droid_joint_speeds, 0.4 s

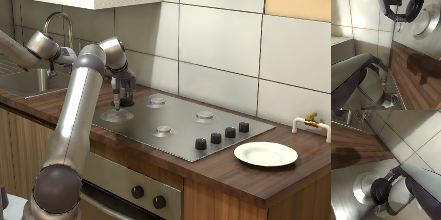R joints -41 63 52 -35 45 33, 635 177 65, 1 0 -100, 92 39 1, 80, tips 17 4 137, 27 101 138, 5 100 138, -11 28 71. L joints 7 9 122 -126 34 66, 553 412 152, 25 69 -67, -96 24 -11, 42, tips 16 -7 137, 26 -94 138, 6 -36 98, -11 -31 88. Camera -715 -1162 654, 73 61 -31, 65 -76 0

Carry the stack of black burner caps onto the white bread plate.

[0.29, -0.52, 0.80, -0.10, -0.38, -0.05, 0.38, 0.000, 0.000, 0.000, 0.000, 0.000, 0.000, 0.000, 0.000, 0.000, 0.000, 0.000, 0.000, 0.00, 0.00, 0.00, 0.00, 0.00, 0.00, 0.61, 0.000, 0.000, 0.000, 0.000, 0.000, 0.000, 0.000, 0.000, 0.000, 0.000, 0.000, 0.000]
